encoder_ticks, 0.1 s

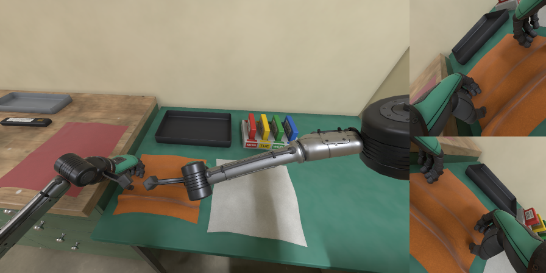R joints 93 12 -114 108 41 -72 102, 408 76 865, 1 -1 -100, 99 17 0, 32, tips 15 22 124, 21 68 125, 4 70 124, -13 68 121, -27 70 110. L joints -10 44 1 127 35 -66 14, 413 275 865, 2 1 -100, -98 20 -2, 34, tips 15 -22 124, 21 -69 125, 4 -72 125, -13 -69 122, -27 -70 110. Torso joints 291. Base. Head 6 38. Camera 117 8 1353, 74 8 -67, 10 -100 -1
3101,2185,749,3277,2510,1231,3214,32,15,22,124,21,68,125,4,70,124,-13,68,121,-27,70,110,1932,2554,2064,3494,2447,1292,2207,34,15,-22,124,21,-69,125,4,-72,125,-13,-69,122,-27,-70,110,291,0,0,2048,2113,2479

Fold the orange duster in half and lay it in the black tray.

3111,2181,739,3268,2513,1241,3218,11,16,39,120,20,62,123,4,66,124,-13,66,121,-27,68,109,1944,2552,2057,3484,2446,1296,2205,34,15,-19,124,21,-68,125,4,-69,125,-13,-65,122,-27,-67,110,289,0,0,2048,2112,2477
